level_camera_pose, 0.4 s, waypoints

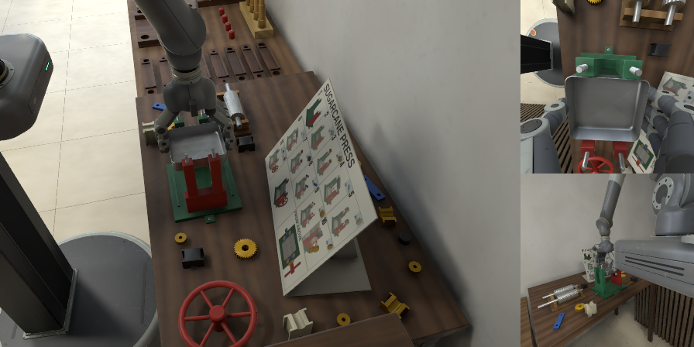R -151 679 750, 0 100 0, 97 0 26, 122, tips 0 -75 177, 30 70 178, 0 70 178, -30 70 178. Base. Camera 845, 0 73 69, 100 0 0
R462670437500600500597500526122t500500500i500500500m500500500r500500500 B500500500

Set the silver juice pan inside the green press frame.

R462690438500600500597500526107t500533501i500481501m500482501r500481501
